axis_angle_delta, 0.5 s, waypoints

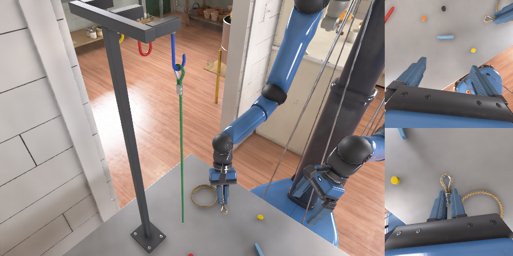R 564 -167 37, 30 33 -89, 73 -68 0, 14. L 516 87 203, 36 -17 -92, -68 -72 -13, 94. Camera 1084 134 882, -58 -51 -64, -67 74 1

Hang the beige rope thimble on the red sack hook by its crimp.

right position: 1.8 -2.5 18.5; rotation: 0.54 -0.71 -0.45 10.5; gripper: 0.0
left position: 0.0 0.0 0.0
